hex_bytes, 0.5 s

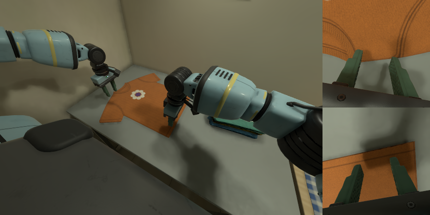R 54 406 283, 0 100 0, -48 0 -88, 43. L -283 402 472, 1 100 0, -47 1 -88, 43. Base. Head 29 49. Camera 1254, 0 75 66, 100 0 0

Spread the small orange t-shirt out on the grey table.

7FD7DA8F58008008009BF7D77E98F28008008009BF800800800800800
